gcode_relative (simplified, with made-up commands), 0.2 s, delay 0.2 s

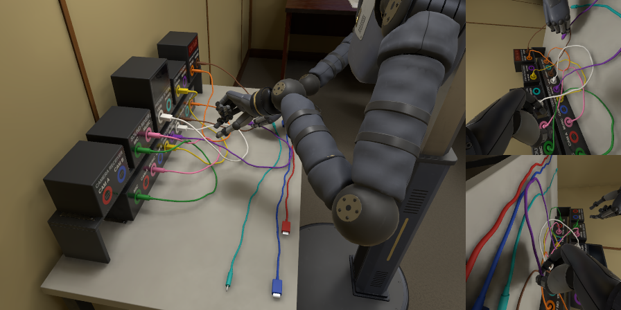R 374 -164 36, 73 -20 -65, 32 95 6, 0, tips 15 38 125, 16 56 126, 7 44 68, -10 40 61, -21 40 55. L 435 123 193, 71 26 -65, -35 94 -1, 15, tips 15 -26 124, 15 -68 125, 6 -43 74, -10 -41 66, -22 -39 60. Base. Camera 266 829 673, 15 -78 -61, -98 -18 0

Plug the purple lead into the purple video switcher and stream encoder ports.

T1 M100 (index) 0.1 -1.1 -0.6
T1 M100 (ring) -1.0 0.3 -1.1
T1 M100 (little) -0.2 1.0 -0.7
